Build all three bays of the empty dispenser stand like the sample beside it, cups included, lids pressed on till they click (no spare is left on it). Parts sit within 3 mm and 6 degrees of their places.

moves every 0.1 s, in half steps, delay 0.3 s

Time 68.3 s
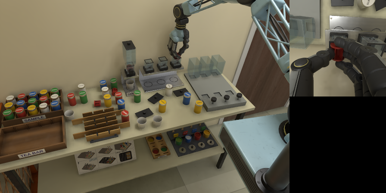C541 R556683567499600504405501469016t500482675i530501676m500521679r470505676e608561475

Rt500498500i500503500m500502500r500503500
Rt500493500i500508501m500506500r500508501
Rt500489500i500515501m500510499r500516501
Rt500487501i500516501m500512499r500518502
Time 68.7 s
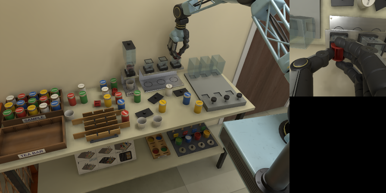C541 R556683567499600504405501469019t500480675i530502676m500522679r470506676e608561475

Rt500491501i500515500m500511499r500515501
Rt500496501i500517501
Rm500499500
R496484496t500501500i500509501m500496500
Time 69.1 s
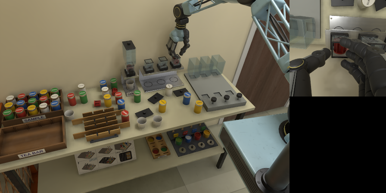C541 R556683567499600504405501469038t500470675i530515677m500532678r470522678e608561475

R489466489t500502500i500506501m500494500r500501500
R470462469i500502501m500495500
R448474445i500499500
R432486428498500500500
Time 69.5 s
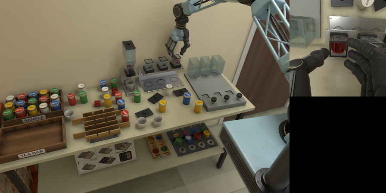C541 R555681566499600504405501469042t500468676i530529677m500533678r470528678e608560474

R425496419
R421502413i500499500
R417506411
R415508409
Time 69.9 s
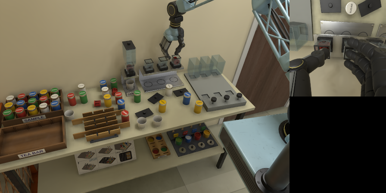C541 R544676554499600504405500469037t500469676i530529678m500529678r470528678e604552469

R413508408498500500500
R413508408
R413510408498500500500
R415510409
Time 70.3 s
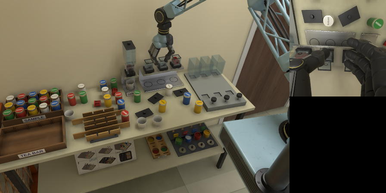C541 R526678535499600504405501469036t500469676i530528678m500529678r470528678e594546462

R415508410
R413508408498500500500
R413508408
R413508408
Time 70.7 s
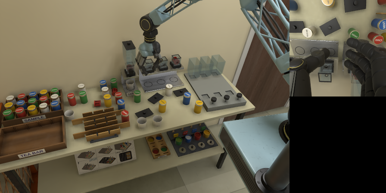C541 R508680516500600503405501469036t500469676i530528678m500529678r470528678e583544455

R415508410
R413508408
R413510408498500500500
R413510408
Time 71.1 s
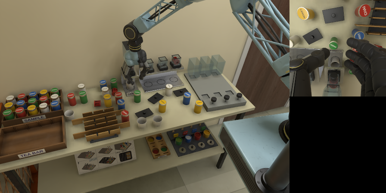C541 R489682496500600502405501469036t500469676i530528678m500529678r470528678e571544447

R415510409
R413508408
R413508408
R417508411
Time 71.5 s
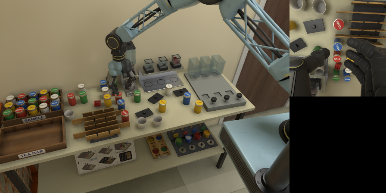C541 R471684477500600501405501469036t500469676i530528678m500529678r470528678e559547439

R421508415498500502500
R436506430
R454506452
R476502476
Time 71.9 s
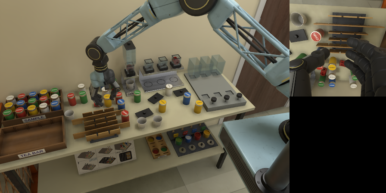C541 R453686458500600501405501469036t500469676i530528678m500529678r470528678e547552430

R493500489
hold
hold
hold
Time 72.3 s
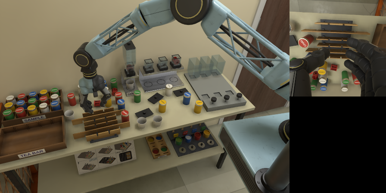C541 R444687449500600500405500469036t500469676i530528678m500529678r470528678e540556424

B506500500
B519500500
B535500500
B547500499
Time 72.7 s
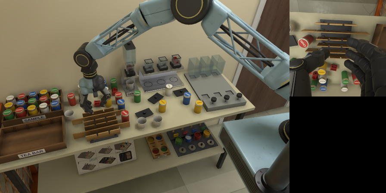C541 R444687449500600500405500469036t500469676i530528678m500529678r470528678e540556424

B552500499
B550500500
B541500500
B526500500
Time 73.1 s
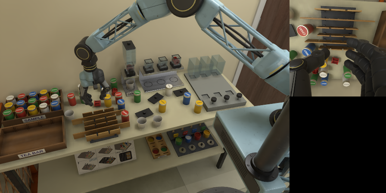C541 R441687465500600500405500469036t500469676i530528678m500529678r470528678e537556437

hold
hold
hold
hold
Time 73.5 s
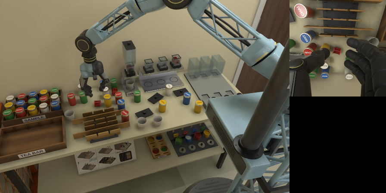C541 R438687479500600500405500469036t500469676i530528678m500529678r470528678e534556454

hold
hold
R499508506500488500500t500501500r500499500
R497520516500474500500r500499500
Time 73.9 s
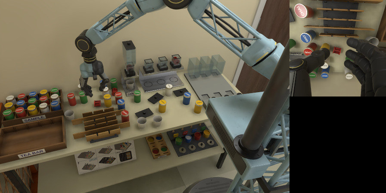C541 R439687479500600500405500469036t500469676i530528678m500529678r470528678e534556454

R494534526500458500500t500504499i500499500m500499500r500498500
R491540529500446500500t500501500r500499500
R491546531502438500500t500501500i500500501m500500501
R491548533502436500500t500503499i500498500m500499500r500498500
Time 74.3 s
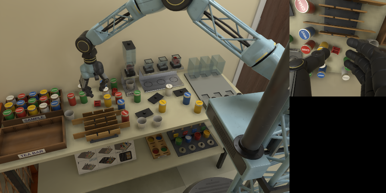C541 R438690481500600500409500458036t500470676i530528678m500529678r470528678e534558456

R489548533500436500500t500499500i500501500m500501500r500501500
R489548535500436502500t500499500i500499500m500498500r500501500
R491550535502436502500r500501500
R489548533502436500500
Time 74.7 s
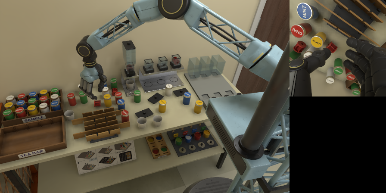C541 R436699487500600500437501422033t500472675i530527678m500529678r470526678e533569462

R489546531502438500500
R491544531502442500500
R494534524500456500500
R497522516500470500500
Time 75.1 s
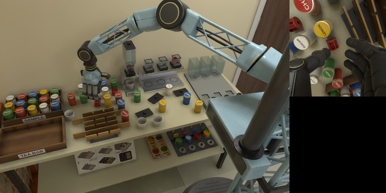C541 R434710495500600501480501402033t500471675i530527678m500527678r470527678e532583468

R497510508502484502500
hold
hold
hold
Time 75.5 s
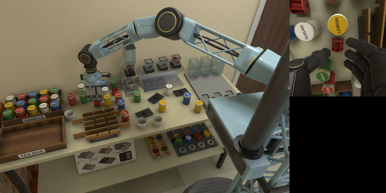C541 R432716500500600501509501400033t500471675i530527678m500527678r470527678e531593470

R500516500500502500500
R500532498500504500500
R500540498
R500536498
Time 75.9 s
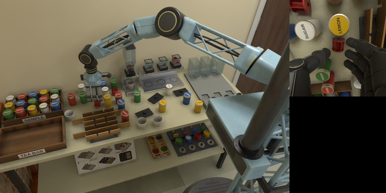C541 R432717500500600502510502401033t500471675i530527678m500527678r470527678e532593471

R500532498
R500528500t500501501i500498500m500498500r500499500
R500516500t500504501i500495500m500495500r500495500
R502506500i500495500m500495500
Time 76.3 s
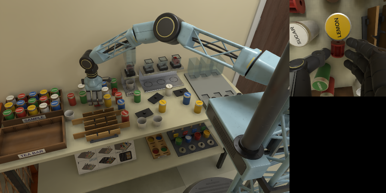C541 R433725499500600502508502400033t500471675i530527678m500527678r470527678e530598470

Rt500505500i500495500m500495500r500495500
Rt500506500i500495500m500495500r500495500
Rt500506500i500495500m500495500r500495500
Rt500506500i500495500m500495500r500495500
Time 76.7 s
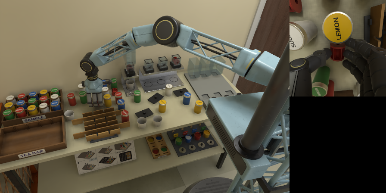C541 R432728499500600502508502400025t500474676i530523678m500523678r470523678e530601470

Rt500506500i500495500m500499500r500495500
Rt500500499i500495500m500500499r500495500
Ri500494500r500495500
Ri500494500r500495500
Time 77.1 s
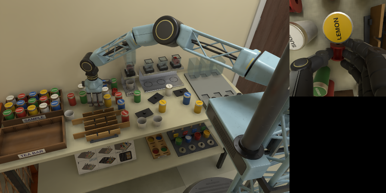C541 R432728499500600502508502400018t500479677i530517678m500520679r470518678e530601470

Ri500494500r500495500
Ri500495500r500495500
Rr500495500
Rt500503499i500499499m500498499r500500499
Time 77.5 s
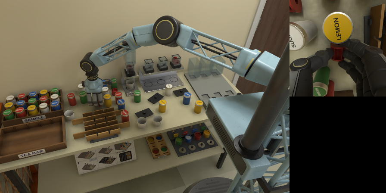C541 R432728499500600502508502400019t500478676i530511678m500521678r470512678e530601470

Rt500506498i500498498m500497499r500499499
R500496500t500509497i500497498m500495498r500499498
R500480500
R500460500r500498499
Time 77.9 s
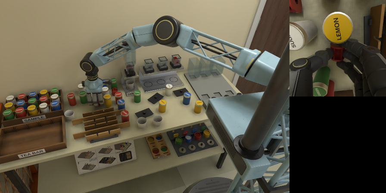C541 R432728499500600502508502400019t500479675i530507678m500521678r470508678e530601470

R502440500m500493498
R502430500m500492498
R502424496t500504499
R503424490500502498500i500499500
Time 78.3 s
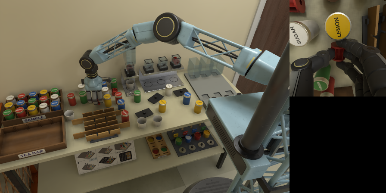C541 R432722499500600502508502400017t500482674i530505676m500522678r470507676e530598470

R513428469500510498500
R526436454500518500500t500505499
R559446467500526500500
R591456494498532500500m500491497r500499500
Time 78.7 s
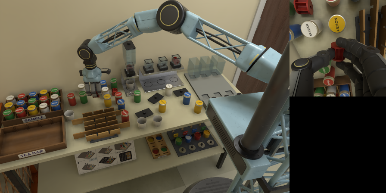C541 R433707498500600502507502400016t500482675i530504676m500522679r470506676e533586470

R611464521498534500500t500505498i500499500e572412528
R616468534498532500500
R615470542498532500500m500490497
R615472546498532498500
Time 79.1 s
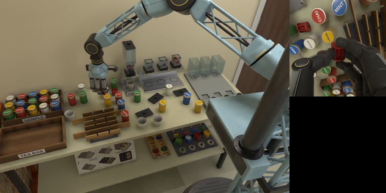C541 R447696493499600503487502401016t500483675i530504676m500522679r470506676e540566469

R616474550498530498500
R614474550498530500500
R614474548498530500500
R615472546498530498500
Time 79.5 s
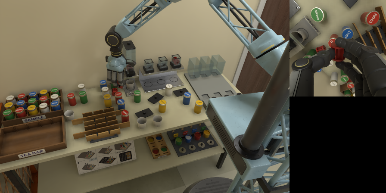C541 R471690501499600502465502407016t500483675i530503676m500522679r470505676e556549474

R612474548498530498500
R612474550498532500500
R610474552498532500500
R608472555498532498500
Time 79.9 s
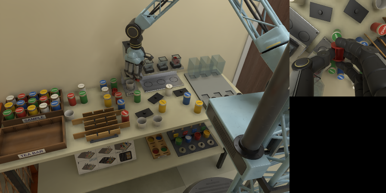C541 R495684512500600502445501416016t500483675i530503676m500522679r470505676e572537476

R603474563500534498500
R596476572500536500500
R585476586500538500500
R568480598498538500500
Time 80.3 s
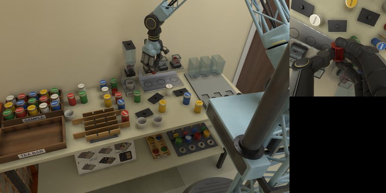C541 R518679523500600501427501432015t500483675i530503676m500522679r470505676e586529476

R539486604498536500500
R515492604500534498500
R497494584502526498500
R487498555502516500500
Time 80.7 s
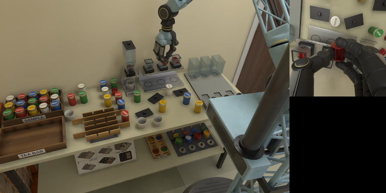C541 R534674542499600501411500454015t500483675i530503676m500522679r470505676e596527479

R492500527
hold
hold
hold
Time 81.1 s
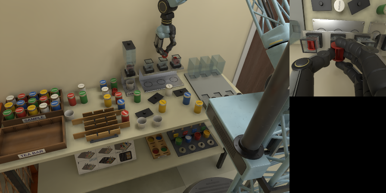C541 R534673557500600501405500470015t500483675i530503676m500522679r470505676e595535485

R500502502
R500506504
R498508504
R498510504
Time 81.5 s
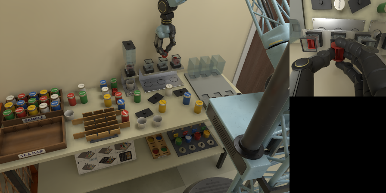C541 R534673558500600501405500470015t500483675i530503676m500522679r470505676e595535486

R500510504500498500500
R500512504
R500510504
R500510504
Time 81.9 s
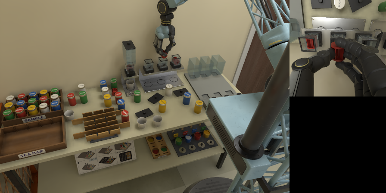C541 R533675559500600501405500470015t500483675i530503676m500522679r470505676e594536487

R500510502
R500512502
R498510500
R500510500
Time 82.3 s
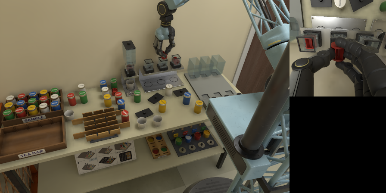C541 R533678560500600501405500469015t500483675i530503676m500522679r470505676e594538488

R500510500
R500512500
R500512500
R500510500t500504499m500489496
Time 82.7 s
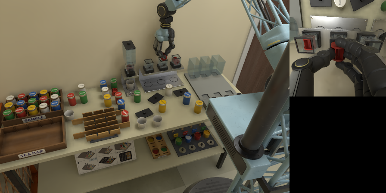C541 R533680560500600501405500469015t500483675i530503676m500522679r470505676e593540489

R500508500
R500506500
hold
hold
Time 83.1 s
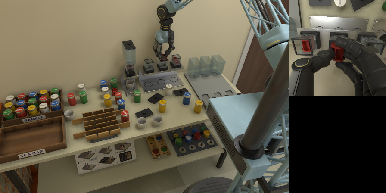C541 R533682560500600501405500469015t500483675i530503676m500522679r470505676e593541490

Rt500504499
Rt500502499m500495498
Rt500500499m500501500
Rt500499500i500501500r500501500
Rm500501500
Rt500499500i500502500m500501500r500502500
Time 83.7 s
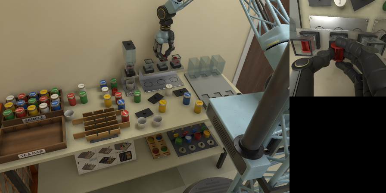C541 R533683560500600501405500469016t500483675i530503676m500522679r470505676e593541490

Rt500498500i500503500m500502500r500503500
Rt500493500i500507500m500506499r500507500
Rt500490500i500515501m500509499r500515501
Rt500488501i500521502m500511500r500518502
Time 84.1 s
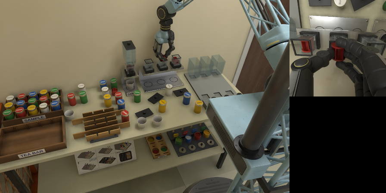C541 R533683560500600501405500469019t500481675i530504676m500523679r470507676e593541490

Ri500518502m500506500r500515502
Rt500495501m500501500r500509501
Rt500499500i500505500m500498500
R502486498m500497500r500502500
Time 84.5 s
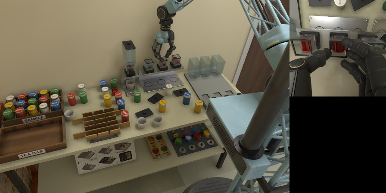C541 R533683560500600501405500469038t500472675i530520678m500533678r470522677e593541490

R503466492t500499500i500502500r500502500
R511456471t500496500i500505500m500502500r500505500
R521462438t500492500i500508500m500506500r500508500
R522478412500502500500t500491500i500509500m500508500r500509500
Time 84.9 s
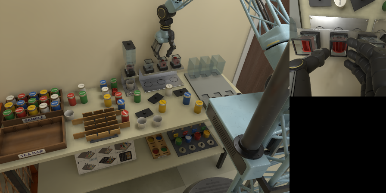C541 R533681560500600501405500469039t500469676i530528678m500532678r470528678e593541490

R511494397500504500500m500505500r500507500
R483512396i500504500
R448524407498502500500
R418530423498504498500
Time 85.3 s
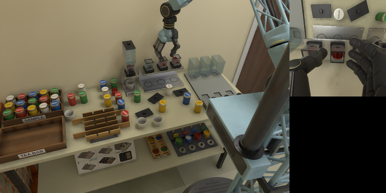C541 R537675545500600502405500470052t500462676i530536678m500537678r470536678e596530482

R403532436
R398532445500502500500
R396532451500502502500
R396532453
